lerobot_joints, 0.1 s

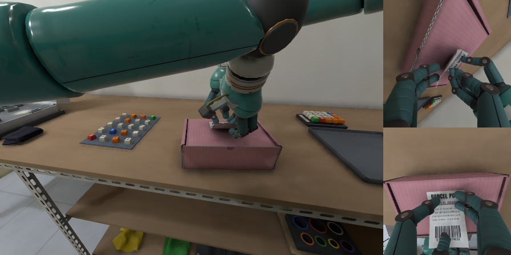R joints 89 25 -78 46 -91 83 -51, 593 -95 92, 0 -2 -100, -2 -100 2, 27, tips 0 -22 145, 12 22 146, -12 22 146. L joints 72 13 -62 89 29 -87 -73, 524 -98 119, 61 -11 -79, 73 47 50, 28, tips 0 23 145, 12 -22 146, -12 -22 146. Torso joints 489. Base. Head 0 28. Camera 199 0 274, 88 0 -47, 0 -100 0
{"right_j1.pos": 88.6, "right_j2.pos": 24.9, "right_j3.pos": -77.7, "right_j4.pos": 45.9, "right_j5.pos": -90.6, "right_j6.pos": 82.6, "right_j7.pos": -50.6, "right_grip.pos": 21, "right_thumb_x.pos": 0.0, "right_thumb_y.pos": -22.0, "right_thumb_z.pos": 144.7, "right_index_x.pos": 11.5, "right_index_y.pos": 21.7, "right_index_z.pos": 146.1, "right_middle_x.pos": -11.5, "right_middle_y.pos": 21.9, "right_middle_z.pos": 146.1, "left_j1.pos": 72.3, "left_j2.pos": 13.1, "left_j3.pos": -61.9, "left_j4.pos": 88.6, "left_j5.pos": 28.7, "left_j6.pos": -87.0, "left_j7.pos": -73.2, "left_grip.pos": 22, "left_thumb_x.pos": 0.0, "left_thumb_y.pos": 22.8, "left_thumb_z.pos": 144.9, "left_index_x.pos": 11.5, "left_index_y.pos": -21.7, "left_index_z.pos": 146.1, "left_middle_x.pos": -11.5, "left_middle_y.pos": -22.0, "left_middle_z.pos": 146.5, "t1.pos": 488.6, "forward.pos": 0.0, "left.pos": 0.0, "turn_left.pos": 0.0, "pan.pos": 0.1, "tilt.pos": 28.0}

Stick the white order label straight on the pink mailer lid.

{"right_j1.pos": 88.8, "right_j2.pos": 25.2, "right_j3.pos": -77.6, "right_j4.pos": 46.4, "right_j5.pos": -90.5, "right_j6.pos": 82.9, "right_j7.pos": -50.4, "right_grip.pos": 23, "right_thumb_x.pos": 0.0, "right_thumb_y.pos": -23.3, "right_thumb_z.pos": 145.1, "right_index_x.pos": 11.5, "right_index_y.pos": 22.2, "right_index_z.pos": 146.4, "right_middle_x.pos": -11.5, "right_middle_y.pos": 21.9, "right_middle_z.pos": 146.9, "left_j1.pos": 72.1, "left_j2.pos": 13.1, "left_j3.pos": -61.9, "left_j4.pos": 88.4, "left_j5.pos": 28.7, "left_j6.pos": -86.9, "left_j7.pos": -73.2, "left_grip.pos": 22, "left_thumb_x.pos": 0.0, "left_thumb_y.pos": 22.9, "left_thumb_z.pos": 144.9, "left_index_x.pos": 11.5, "left_index_y.pos": -21.6, "left_index_z.pos": 146.1, "left_middle_x.pos": -11.5, "left_middle_y.pos": -21.8, "left_middle_z.pos": 146.5, "t1.pos": 488.7, "forward.pos": -0.2, "left.pos": 0.0, "turn_left.pos": 0.0, "pan.pos": 0.1, "tilt.pos": 28.0}
